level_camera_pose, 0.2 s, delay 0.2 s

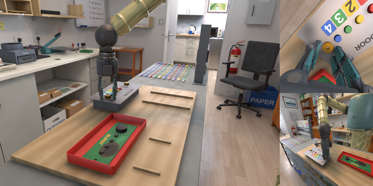R -123 282 746, 0 100 0, 98 0 18, 37. Camera 367, 1 34 94, 100 -3 0
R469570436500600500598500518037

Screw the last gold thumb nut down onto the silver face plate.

R467570437499600500591501458019
